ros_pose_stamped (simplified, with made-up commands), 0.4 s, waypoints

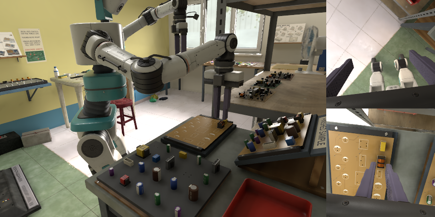R 488 -387 934, 0 0 -100, 64 -77 0, 22. L 439 39 1119, 0 0 -100, 0 -100 0, 128. Base. Camera 170 -1041 1217, 14 93 -34, 99 -16 -4
right_pose: {position: {x: 0.4885, y: -0.3873, z: 0.9341}, orientation: {x: 0.941, y: 0.340, z: 0.000, w: 0.002}}
right_gripper: {position: 0.0221}
left_pose: {position: {x: 0.4388, y: 0.0391, z: 1.1187}, orientation: {x: 1.000, y: 0.000, z: 0.001, w: 0.000}}
left_gripper: {position: 0.1280}
base: {forward: 0.0000, left: 0.0000, turn_left: 0.000}

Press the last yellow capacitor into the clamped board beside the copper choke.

right_pose: {position: {x: 0.4142, y: -0.4484, z: 0.9436}, orientation: {x: 0.999, y: 0.045, z: 0.001, w: 0.000}}
left_pose: {position: {x: 0.4387, y: 0.0390, z: 1.1186}, orientation: {x: 1.000, y: 0.000, z: 0.001, w: 0.000}}
